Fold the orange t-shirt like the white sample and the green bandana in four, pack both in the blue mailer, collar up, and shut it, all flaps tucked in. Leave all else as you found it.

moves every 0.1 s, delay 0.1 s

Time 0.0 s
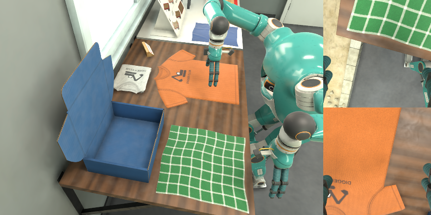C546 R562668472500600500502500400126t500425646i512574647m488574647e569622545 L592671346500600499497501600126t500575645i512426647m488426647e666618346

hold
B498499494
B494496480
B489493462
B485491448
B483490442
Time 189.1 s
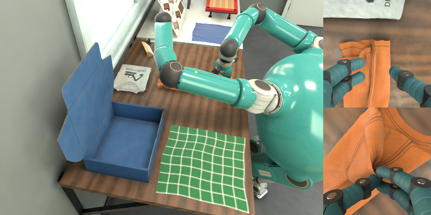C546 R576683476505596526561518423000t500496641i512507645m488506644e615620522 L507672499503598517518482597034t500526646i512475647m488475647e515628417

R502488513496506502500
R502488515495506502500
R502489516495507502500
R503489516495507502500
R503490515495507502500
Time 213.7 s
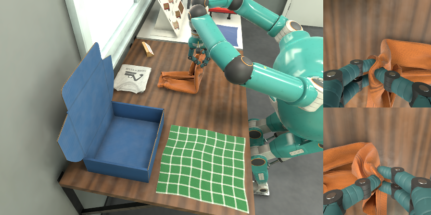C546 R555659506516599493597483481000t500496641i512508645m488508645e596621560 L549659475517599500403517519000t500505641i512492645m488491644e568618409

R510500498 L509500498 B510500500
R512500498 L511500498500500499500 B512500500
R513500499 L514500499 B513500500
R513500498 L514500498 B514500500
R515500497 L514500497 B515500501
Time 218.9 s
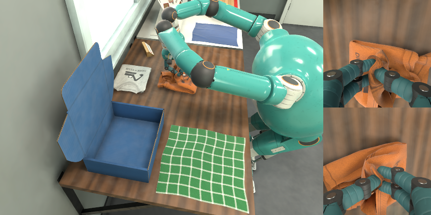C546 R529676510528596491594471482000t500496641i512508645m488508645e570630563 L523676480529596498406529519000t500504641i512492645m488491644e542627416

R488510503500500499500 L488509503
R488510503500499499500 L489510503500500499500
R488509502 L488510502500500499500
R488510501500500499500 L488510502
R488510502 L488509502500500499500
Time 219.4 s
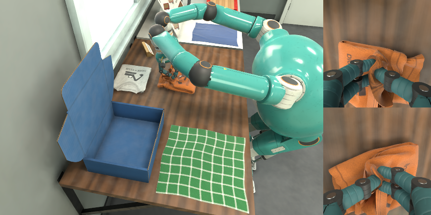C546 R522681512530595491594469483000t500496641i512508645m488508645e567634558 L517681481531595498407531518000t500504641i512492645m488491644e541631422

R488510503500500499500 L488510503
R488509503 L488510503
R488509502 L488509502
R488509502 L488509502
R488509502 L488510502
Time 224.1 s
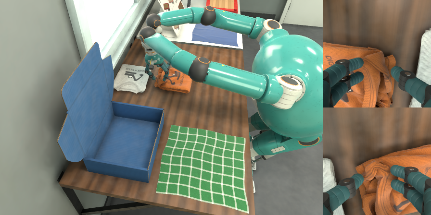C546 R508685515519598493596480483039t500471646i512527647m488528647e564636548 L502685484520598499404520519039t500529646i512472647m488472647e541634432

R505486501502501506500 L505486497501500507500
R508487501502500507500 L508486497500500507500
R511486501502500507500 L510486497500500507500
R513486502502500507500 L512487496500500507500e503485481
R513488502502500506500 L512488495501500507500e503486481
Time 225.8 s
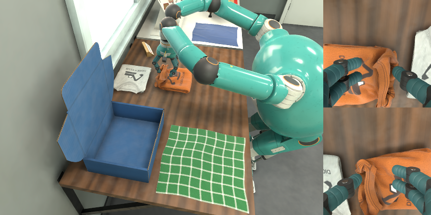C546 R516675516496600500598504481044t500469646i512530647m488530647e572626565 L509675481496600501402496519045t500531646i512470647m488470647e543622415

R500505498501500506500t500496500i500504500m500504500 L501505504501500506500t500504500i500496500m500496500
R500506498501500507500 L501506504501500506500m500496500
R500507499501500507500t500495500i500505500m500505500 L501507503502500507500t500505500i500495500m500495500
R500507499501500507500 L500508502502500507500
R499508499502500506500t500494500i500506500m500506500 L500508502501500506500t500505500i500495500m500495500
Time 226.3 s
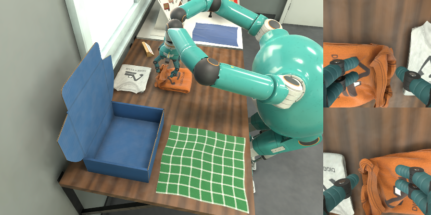C546 R515678515484599503597516482055t500463646i512536647m488536647e574627569 L510678483484599503403483519056t500537646i512464647m488464647e544622412

R499508499502500506500t500497500i500503500m500503500 L500508502501500506500
R500509500501500506500t500494500i500506500m500506500 L500509501501500506500t500505500i500494500m500495500
R500510500501500506500t500496500i500504500m500504500e503499505 L499510501502500506500i500496500
R497513501501500506500t500494500i500506500m500506500 L498513501502500506500t500506500i500494500m500494500
R495514501500500506500 L496515501501500505500t500504500i500496500m500496500
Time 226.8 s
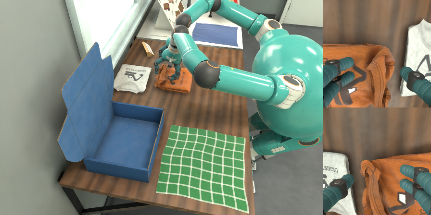C546 R515682515474596505595527482068t500457646i512542647m488542647e574627571 L509682484473596505405473518068t500543646i512458647m488458647e544623410

R493514501500500504500t500495500i500505500m500505500 L493514501501500504500t500505500i500495500m500495500
R490510502501500503500 L490510502501500503500
R487506502 L487505502500500502500
R485503503500500501500 L485503503
R483502503 L483502504
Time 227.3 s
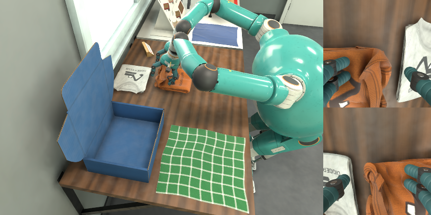C546 R509688516467594507592534482079t500451646i512547647m488548647e573630571 L504688485467594506408466518079t500549646i512452647m488453647e542626411

R482501503 L482501504
R483499504 L482499503
R484498504 L483498503
R484498504 L484497502
R484498505 L484498502
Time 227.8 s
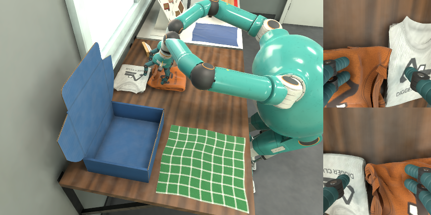C546 R500688518467594506592534482080t500451646i512547647m488548647e571632567 L494688487467594506407466518080t500549646i512452647m488452647e542628415

R484499505 L484499502
R484499504 L483499502
R484500504 L483499502
R484500504 L484500503
R484501504e496501490 L484501503
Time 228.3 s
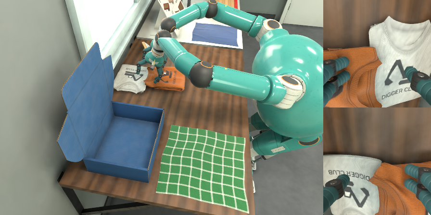C546 R492687520467594506593534482080t500451646i512547647m488548647e569634563 L485687488467594506407467518080t500549646i512452647m488452647e541630420

R485501503e495501489 L485501503500500501500
R487501502e496501490 L488501502
R490501501 L490501502
R493502501 L493502501
R496501501 L496501501
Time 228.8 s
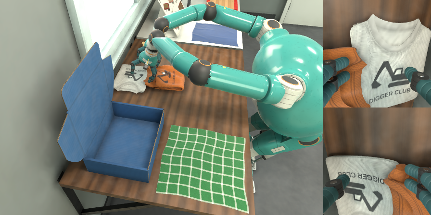C546 R485688521467594506593534482080t500451646i512547647m488548647e567634558 L479688489467594506408466518080t500549646i512452647m488452647e541632425

R498500500 L498500501
hold
hold
hold
R500495501 L500495499
R500489501 L500489499
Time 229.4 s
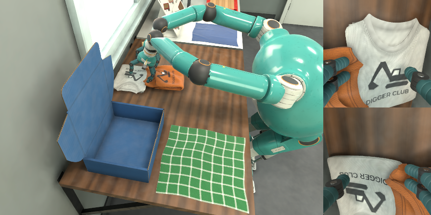C546 R484688522467594506592534482080t500451646i512547647m488548647e566635557 L478688489466594506408466518080t500549646i512452647m488452647e541633426

R501481500 L501481500
R503476499t500502500i500498500m500497500 L503476500t500499500
R506477499500500498500t500506500i500496500m500496500 L505478498500500498500t500494500i500504500m500504500
R508483498500500496500t500504500i500497500m500497500 L508483495499500496500t500496500i500503500m500503500
R511487497499500496500t500505500i500496500m500496500 L510487491499500495500t500494500i500505500m500505500
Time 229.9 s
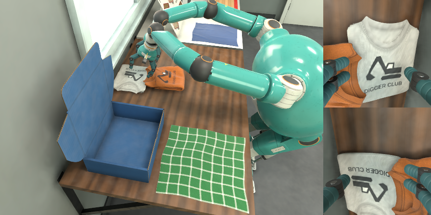C546 R486678522468595506593532482074t500454646i512545647m488545647e567630557 L480678489468595506407467518075t500546646i512454647m488454647e542627425

R515489496499500496500t500515498i500488499m500488499 L514488488499500495500t500484498i500513499m500512499
R519489496499500495500t500501500i500496500m500496500 L517489484499500495500t500497500i500504500m500504500
R521490495499500495500t500504500i500495500m500495500 L519491482499500495500t500490499i500509499m500509499
R523493495499500495500t500498500i500500501m500500501e505491507 L519493479499500495500t500503500i500500501m500501500e503491477
R524495495499500494500t500503500i500497500m500497500 L520495479499500495500t500499500i500503500m500503500e504490477
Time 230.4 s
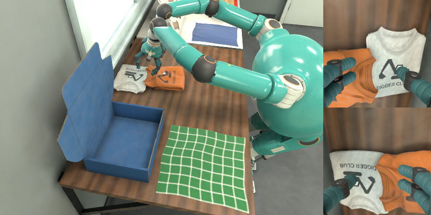C546 R494672519475597505595525482060t500461646i512538647m488538646e569627559 L487672482476597505405475518058t500537645i512462646m488462646e543624418

R524496495499500495500t500507499i500495499m500495499 L520497479499500495500e504493477
R523498494499500495500t500503500i500497500m500497500 L520498479499500495500t500498501i500504500m500503501e503497478
R523500495499500495500t500506499i500495499m500495499 L520500478499500495500t500493499i500505499m500505499
R524500494499500495500t500514497i500489498m500489498 L520500477499500495500t500497500i500503500m500503500
R524500493499500495500t500502500i500498500m500498500 L520500476499500495500t500494499i500505499m500505499
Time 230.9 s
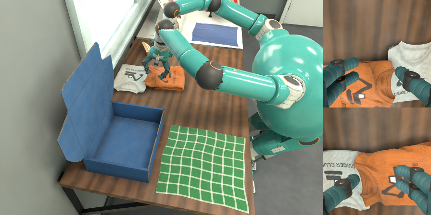C546 R507671516484599503597516482050t500466645i512534646m488534646e572624563 L498671470484599503403483519050t500534645i512467646m488466647e545621405

R525500493499500495500t500510498i500492499m500492499 L520500474499500495500t500487497i500511498m500511498
R526501493500500495500t500496501i500501501m500500501 L521501472499500495500t500498500i500502500m500502500
R527501492499500495500t500499501i500498501m500498501 L522501471499500495500t500490498i500508499m500508499
R528501491499500495500t500502501i500499501m500499501e505495506 L522501470499500495500t500504502i500499501m500499501
R528501491499500495500t500501501 L522501469499500495500t500496500i500503500m500503500
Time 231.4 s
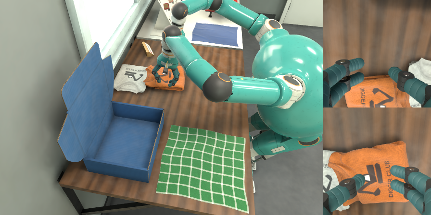C546 R521671512492600501598508481037t500473644i512527646m488527646e573624567 L510671456492600502402492519034t500525644i512474645m488474645e549621390

R526501492499500495500t500505499i500495499m500495499 L521502471499500495500t500503502i500500501m500500501
R523502493499500496500t500511497i500490498m500490498 L518502474499500496500t500496499i500503500m500503500
R517502495500500497500t500502500i500499500m500499500 L513502481499500497500t500502501i500500501m500500501
R511501497500500498500t500497502 L509501487499500498500
hold
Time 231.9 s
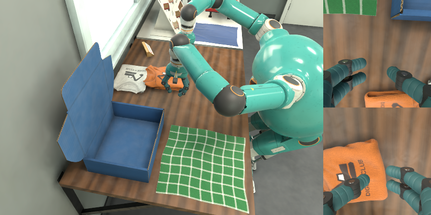C546 R534672508499600500598501481022t500481643i512520645m488520645e575623570 L521672442499600501402499519029t500523644i512477646m488477646e556622377

Rt500496501m500502501 L501500499
R500500500
hold
hold
B499502500
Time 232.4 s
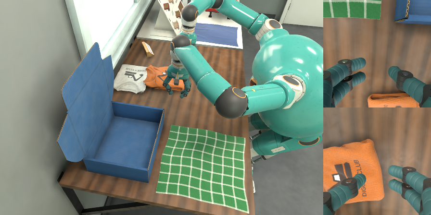C546 R536672508500600500598500481032t500475646i512524646m488524647e575623570 L522672440500600500402500519032t500525645i512476647m488476647e556622375

B498505500
R500500499 L500500499 B497508500
B495512500
B493516501
B492519501
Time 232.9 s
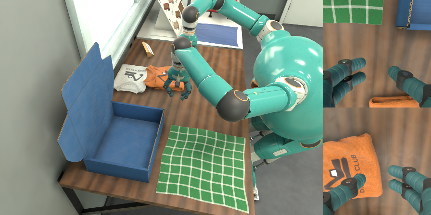C546 R536672504500600500598500481032t500475646i512524646m488524647e576623566 L522672436500600500402500519032t500525645i512476647m488476647e557622372

B492522501
B491524500
B489527500
B488530501
B487532501
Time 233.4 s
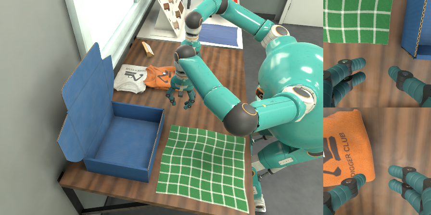C546 R539672490500600500598500481032t500475646i512524646m488524647e578623553 L525672422500600500402500519032t500525645i512476647m488476647e560622359

B486534501
B485535501
B485537501
B485538501
B485539501
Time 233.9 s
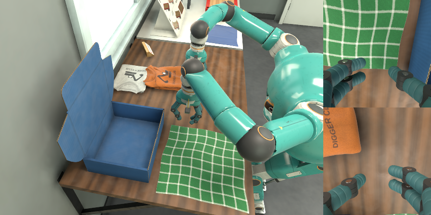C546 R543672469500600500598500482032t500475646i512524646m488524647e582623533 L530672401500600500402500518032t500525645i512476647m488476647e564622339

B484539501
B484539501
B484538501
B485538501
B485538501
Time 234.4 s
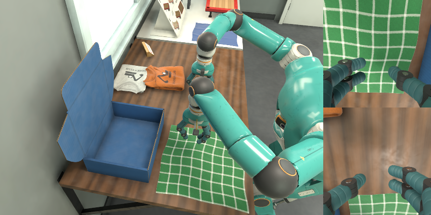C546 R548672444500600500598500482032t500475646i512524646m488524647e587623506 L535672376500600500402500518032t500525645i512476647m488476647e570622312

B485537501
B486535501
B487533501
B488531501
B488528501
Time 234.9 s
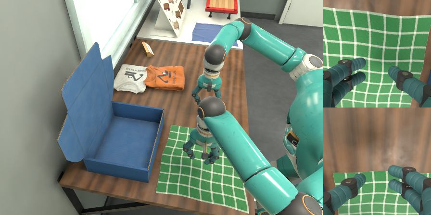C546 R551672425500600500598500483032t500475646i512524646m488524647e590623490 L538672357500600500402500517032t500525645i512476647m488476647e574622295

B489526501
B491523501
B492520500
B493517500
B494514500
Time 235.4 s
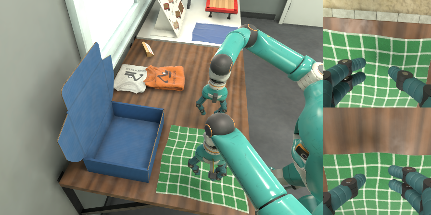C546 R554672412500600500599500483032t500475646i512524646m488524647e592623475 L541672344500600500402500517032t500525645i512476647m488476647e577622281

B496511501
B497507501
B499504500
hold
hold
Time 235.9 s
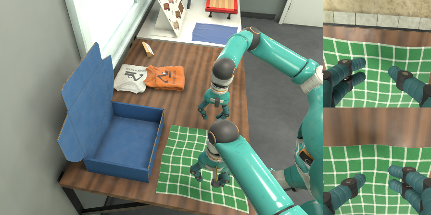C546 R555672407500600500599500483032t500475646i512524646m488524647e593623470 L542672339500600500401500517032t500525645i512476647m488476647e578622275

hold
R500500500
hold
hold
R500509501 L500510500
R501519502 L500520501
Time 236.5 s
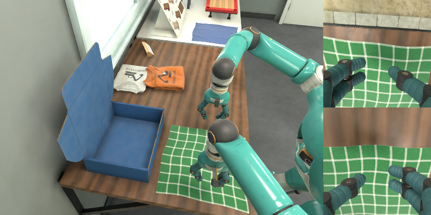C546 R555672407500600500599500483032t500475646i512524646m488524647e593623470 L542672339500600500401500517032t500525645i512476647m488476647e578622275

R501525503 L499526501
R501527504500501500500 L498527502500501500500
R501528504 L499528501
R501528503e500510505 L499528501
R501526503 L499526501
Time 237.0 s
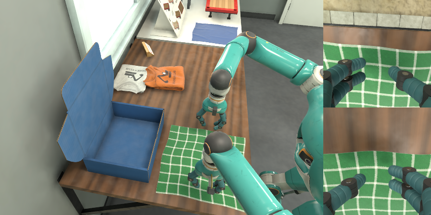C546 R555686409500600500598500482032t500475646i512524646m488524647e593629472 L542686340500600500402500518032t500525645i512476647m488476647e576627275

R501522503500501500500 L500523501
R501515501 L500516501
R500509500 L500509501
R500507500 L500506500500501500500
R501508500 L500507499
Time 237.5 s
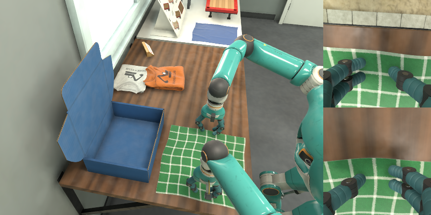C546 R556695410500600500598500481032t500475646i512524646m488524647e592634474 L541695340500600500402500518032t500525645i512476647m488476647e575631275

R500508500 L500508500
R500508500 L500508500
R500507500 L500507500
R500506500 L500506500e500498501
hold
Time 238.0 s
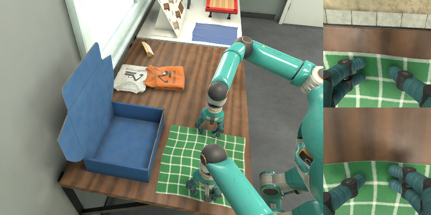C546 R556699410500600500598500481032t500475646i512524646m488524647e592636474 L541699340500600500402500519032t500525645i512476646m488476647e575633275

hold
hold
Rt500504499i500498500m500497500 Lt500496499i500502500m500503500
Rt500513496i500491498m500490498 Lt500488496i500509498m500509498
Rt500521492i500485495m500484495 Lt500480492i500515495m500515495
Rt500519493i500485495m500484495 Lt500481493i500515495m500515495
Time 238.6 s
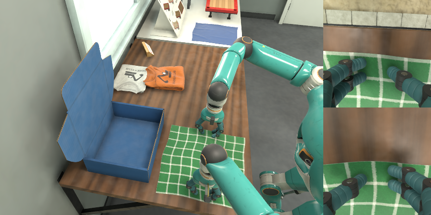C546 R556699410500600500598500481025t500479644i512522646m488521646e592636474 L542699340500600500402500519025t500521644i512478646m488479646e575632275

R500501500t500491503i500505502m500506502 Lt500509503i500495502m500495502
Rt500484506 Lt500515506
Rt500487506i500509504m500509504 L500500500t500513506i500492504m500491504
Rm500505502 Li500496502
Rt500500501i500500501m500500501 Lt500499501i500500501m500500501
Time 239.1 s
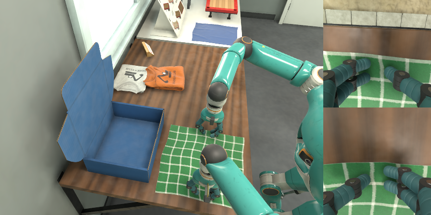C546 R556699410500600500598500481019t500481645i512518646m488517646e592636474 L541700340500600500402500519020t500519645i512482646m488482646e575632275

Rt500508497i500494498m500494498 Lt500491497i500506498m500506498
R500503500t500518492i500486495m500486495 L500503500t500481492i500514495m500515495
Rt500520491i500484494m500484494 Lt500479490i500517494m500517494
Rt500511496i500491497m500491497 Lt500489495i500510497m500510497
Rt500500502i500499501m500498501 Lt500515507i500489505m500489505
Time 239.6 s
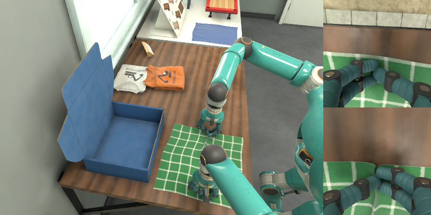C546 R556700410500600500598500481000t500498638i512505642m488505642e592637474 L541700340500600500402500519000t500502638i512495642m488495642e574632275

Rt500496504i500502502m500501502 Lt500514507i500490505m500490505
Rt500495504i500502503m500503503
Rt500495503i500502502 L501502499i500494502m500494502
Li500496502m500496502
Rt500496502i500503502m500503502 Lt500496499i500502500m500503500
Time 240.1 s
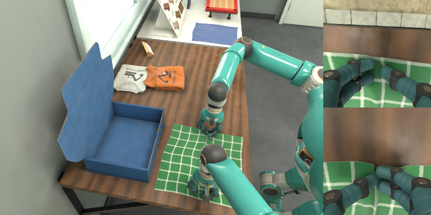C546 R556700410500600500598500481000t500493643i512507644m488507644e592636474 L541700340500600500402500519008t500514644i512488645m488489646e575632275

R500502500t500495502i500504502m500505502 Lt500489495i500508497m500509497
Rt500494502i500505502m500506502 Lt500483492i500513495m500513495
Rt500496502i500503502m500503502 Lt500483492i500513494m500513494
Rt500502500i500499500m500499500 L499501500t500486493i500512495m500512494
Rt500509497i500494498m500494498 Lt500509506i500494504m500493504
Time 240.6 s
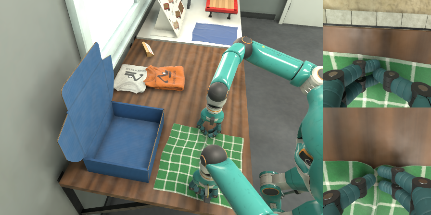C546 R555699409500600500598500481002t500489644i512509645m488509645e592636474 L542700340500600500402500519000t500502640i512496643m488497643e575632275

Rt500514493i500490495m500489495 L500501500t500504503i500498502m500499502
Rt500515492i500489495m500488495 Lt500506504i500496503m500497503
R500502500t500520488i500484492m500483492 Lt500501503i500500503m500500503
Rt500521487i500482491m500482491 L500503500m500500502
Rt500520487m500483491 Lt500499502i500501502m500502502
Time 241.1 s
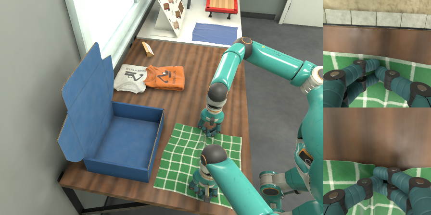C546 R556700410500600500598500481000t500501640i512502643m488500642e592637474 L541700340500600500402500519000t500506644i512496645m488496646e575632275

Ri500482491m500484491 Lt500497501i500503501m500503501
Rt500519487 Li500504500
Rt500520486i500482490 Lt500494497i500505498m500505498
R499502501m500484491 Lt500481489i500515492m500516492
Lt500471480i500523486m500524485
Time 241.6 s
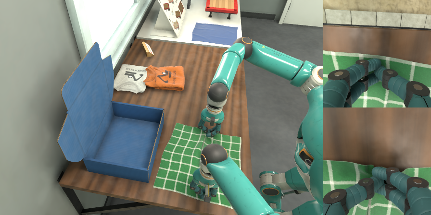C546 R556700410500600500598500481000t500501640i512501643m488499643e592637474 L541700340500600500402500519000t500503645i512499646m488498646e575632275

Lt500469478i500524485m500526484
Ri500482490 Lt500471479
Rm500484490 Lt500476482i500520488m500520487
Lt500481485i500516490m500515490
Rt500520486m500484490 Lt500483486i500514491
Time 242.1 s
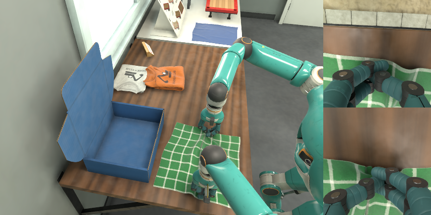C546 R556700410500600500598500481000t500501640i512500643m488498643e592637474 L541701340500600500402500519000t500492639i512507641m488509641e574632275

Lt500482486i500515491m500515491
Lt500484488i500516491
Lt500484489
Li500516490
Ri500482490 Lt500483488
hold
Lt500483487
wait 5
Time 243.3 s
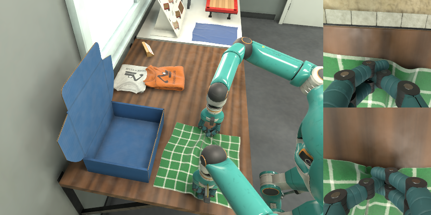C546 R556700410500600500598500481000t500501640i512500643m488498642e592637474 L541701340500600500402500519000t500490639i512508642m488509642e574632275

hold
hold
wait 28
R500500500 L500499500
R500499500i500483490m500484491 L500498500
Rt500513492i500489494m500490495 L500498500t500492493i500508495m500508495
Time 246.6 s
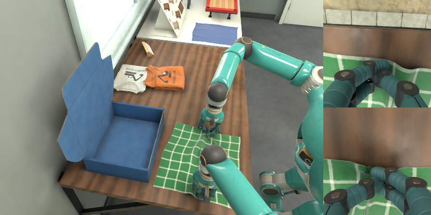C546 R556700410500600500598500481000t500501640i512499643m488498642e592636474 L541701340500600500402500519000t500489639i512508642m488509642e574632275

R500499500t500498501i500502500m500502501 Lt500509503i500493501m500493501
Rt500488505i500511503m500511503 Lt500519505i500483504m500482504
Rt500487505i500511503m500511503 Lt500520506i500483504m500482504
Ri500509503 Lt500518506i500484505m500484505
Lm500484506
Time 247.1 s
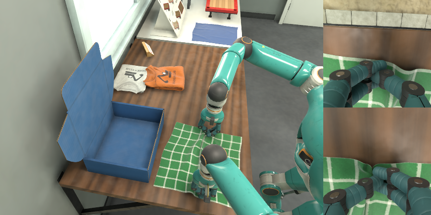C546 R556700410500600500598500481000t500500641i512503644m488503644e592636474 L541700340500600500402500519000t500493638i512505641m488505641e575632275

Lt500518507
Ri500504502 Li500484507
Ri500504501 Lt500518507
Rt500497501i500504501 Lm500483507
Lt500518507i500483507
hold
Rt500497502i500503502 Lt500518507
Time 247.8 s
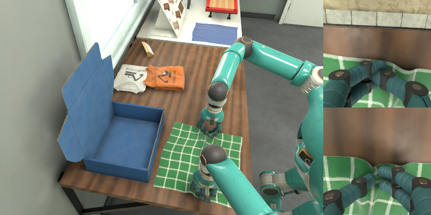C546 R556699410500600500598500481004t500489645i512510646m488510646e592636474 L542700340500600500402500519000t500495636i512505641m488505640e575632275

Lt500518507m500482508
Li500482508
Ri500503501 Lt500518507
Li500481508m500482508
Ri500504501 Lt500518507m500481508
Rt500497501 Lt500518506
Lt500519506
Ri500503501
hold
Lt500518506
Rt500496501 Lt500518506
Lt500518506
Lt500518506i500479509
Ri500502501 Lt500518506
Rt500495501i500505501m500503501 Lt500519506i500476509m500476509
Rt500494501 Lt500520506
hold
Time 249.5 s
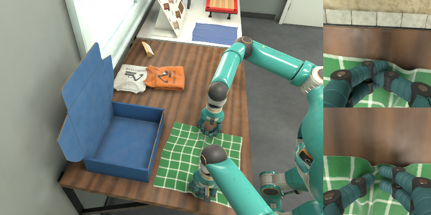C546 R556699410500600500598500481006t500488646i512511647m488510646e592636474 L542700340500600500402500519000t500499635i512507639m488508640e575632275

Ri500505501m500501500
Rm500501500
Lt500519507
hold
Lt500519507
Ri500503501 Lt500519507
Rt500497501
hold
Rt500498501i500502501 Lm500475510
hold
Li500475510
Lt500519507
hold
Ri500502501
hold
Rt500498501
Ri500501501
Rt500496501i500504501m500503500 Li500474510m500474510
L500499500t500521507i500473510m500472510
Rt500495500m500502500
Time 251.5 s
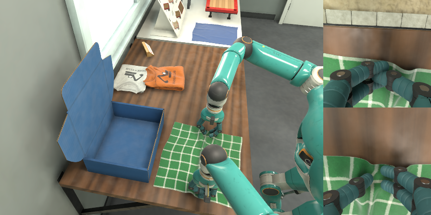C546 R556699410500600500598500481010t500486646i512513647m488513647e592636474 L542700340500600500402500519000t500500634i512508639m488508639e575632275

Ri500505501
Li500473510
hold
Rt500499501
Rt500502499i500499499m500498499
Rt500507498i500495498m500495498 Li500473510
Rt500510496i500492497m500492497
